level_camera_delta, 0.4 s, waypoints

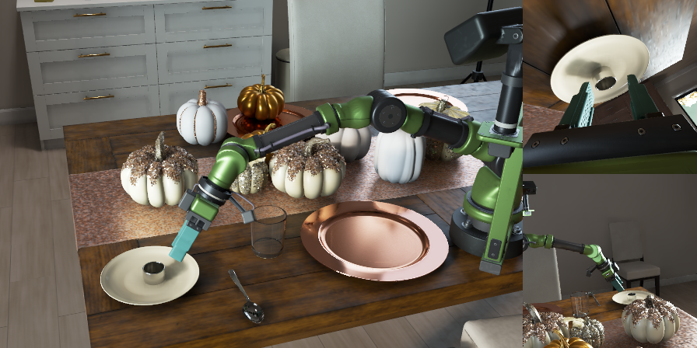R -153 711 1047, -50 83 -24, 3 -25 -97, 50. Camera 1552, 1 46 89, 100 -2 0

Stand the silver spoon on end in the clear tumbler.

R547509495466541453484
